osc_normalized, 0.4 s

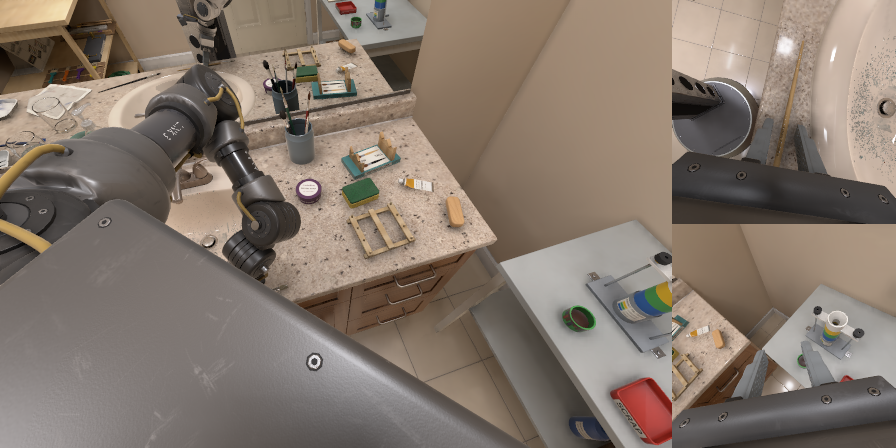R 511 -357 1178, 70 10 -70, 15 -99 0, 45. L 178 347 876, -28 25 -93, 67 75 0, 30. Base. Head 31 57. Camera 110 35 1547, 46 27 -84, 51 -86 0

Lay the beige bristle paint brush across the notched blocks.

[0.000, 0.000, 0.000, 0.000, 0.000, 0.000, 0.18, 0.001, 0.000, -0.002, 0.000, 0.000, 0.000, 1.00, 0.000, 0.000, 0.000, 0.000, 0.000]
